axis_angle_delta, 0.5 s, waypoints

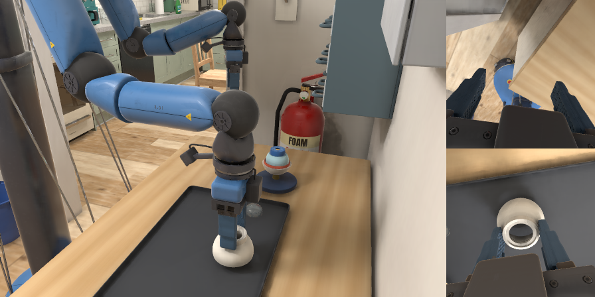R 468 -480 69, 0 0 -100, -36 -93 0, 49. L 516 129 169, 0 0 -100, 0 -100 0, 94. Base. Camera 421 -995 473, 5 91 -42, 100 -6 0

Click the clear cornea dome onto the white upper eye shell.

right position: 6.8 14.3 6.9; rotation: -0.78 -0.63 0.02 0.1; gripper: 4.4
left position: 0.0 0.0 0.0
base: 0.0 0.0 0.0
